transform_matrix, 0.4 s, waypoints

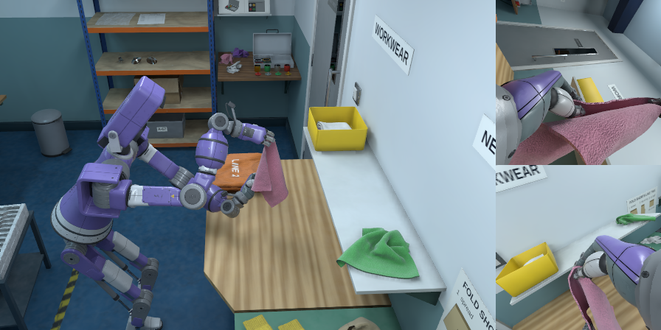R 674 12 1282, 62 54 -56, 71 -69 12, 0, tips 12 44 125, 22 52 126, 4 54 128, -13 47 121. L 669 60 1066, 73 -26 64, -25 -96 -11, 0, tips 15 -39 125, 21 -52 126, 4 -50 127, -13 -47 122. Base. Camera 519 -1460 2141, 4 83 -56, 100 -4 1
right matrix: 0.324 0.710 0.625 0.674 0.474 -0.694 0.543 0.012 0.819 0.120 -0.561 1.282; gripper: 0.000; thumb: 0.012 0.044 0.125; index: 0.022 0.052 0.126; middle: 0.004 0.054 0.128; ring: -0.013 0.047 0.121
left matrix: -0.640 -0.252 0.726 0.669 0.080 -0.961 -0.263 0.060 0.764 -0.110 0.635 1.066; gripper: 0.000; thumb: 0.015 -0.039 0.125; index: 0.021 -0.052 0.126; middle: 0.004 -0.050 0.127; ring: -0.013 -0.047 0.122
base: 0.000 0.000 0.000

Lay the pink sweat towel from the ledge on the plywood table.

right matrix: 0.315 0.719 0.620 0.672 0.481 -0.684 0.548 0.009 0.818 0.126 -0.561 1.280; thumb: 0.021 0.089 0.099; index: 0.019 0.026 0.112; middle: 0.006 0.035 0.117
left matrix: -0.629 -0.262 0.732 0.667 0.065 -0.956 -0.286 0.061 0.775 -0.132 0.619 1.065; thumb: 0.021 -0.084 0.100; index: 0.019 -0.026 0.113; middle: 0.005 -0.034 0.118
